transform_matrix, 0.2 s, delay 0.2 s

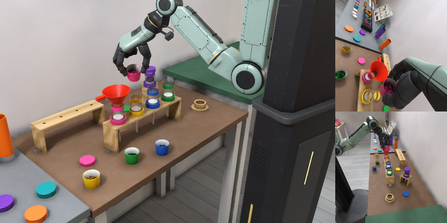R 426 204 293, 21 -12 -97, 43 90 -2, 44, tips 20 23 149, 31 87 150, 8 87 150, -13 52 68. Camera -603 738 733, 74 -49 -47, -54 -84 2
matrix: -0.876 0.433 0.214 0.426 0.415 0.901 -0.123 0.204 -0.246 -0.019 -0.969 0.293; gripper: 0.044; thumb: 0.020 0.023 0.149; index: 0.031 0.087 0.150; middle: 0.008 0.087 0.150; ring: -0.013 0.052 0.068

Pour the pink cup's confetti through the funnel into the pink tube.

matrix: -0.819 0.495 0.290 0.452 0.468 0.869 -0.163 0.259 -0.332 0.002 -0.943 0.293; gripper: 0.029; thumb: 0.020 0.033 0.147; index: 0.031 0.084 0.150; middle: 0.008 0.080 0.148
